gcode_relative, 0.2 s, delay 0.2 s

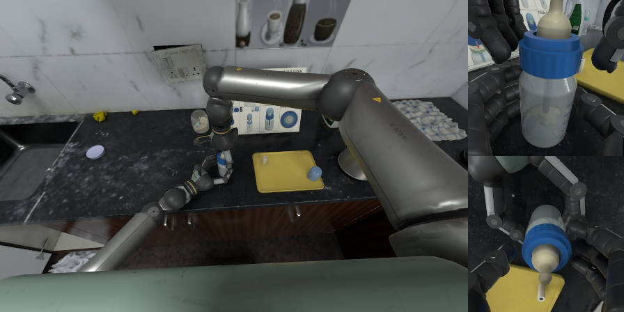R 530 23 116, -1 0 -100, 93 37 -1, 66, tips 0 -43 145, 23 33 146, 0 40 146, -23 37 146. L 529 24 58, 65 -75 -9, -76 -65 0, 51, tips 0 36 145, 23 -32 146, 0 -33 146, -23 -33 146. Base. Head -2 54. Camera 128 -2 672, 59 -2 -81, -4 -100 0

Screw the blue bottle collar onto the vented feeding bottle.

T1 G91 G1 X0.5 Y-0.8 Z-0.2 A-0.1 B0.1 C6.0 S66.5
T1 M100 (thumb) 0.0 1.0 0.0
T2 G91 G1 X0.0 Y0.0 Z0.0 A0.0 B0.0 C0.0 S36.0
